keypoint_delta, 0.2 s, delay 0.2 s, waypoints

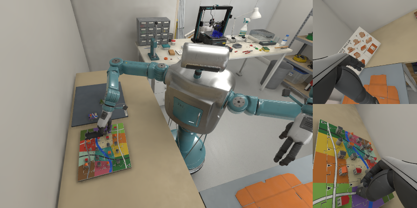R -253 749 558, -1 100 -1, -47 -2 -88, 4, tips 15 34 124, 16 60 125, 7 45 65. L 455 451 292, 0 100 0, 59 0 81, 96, tips 15 12 123, 21 -106 124, 4 -106 125. Base. Camera 1578, 3 68 74, 100 -5 0

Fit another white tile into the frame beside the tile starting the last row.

R484457500504501509496500494t500495500i499506500m500499503 L500500500 B500500500
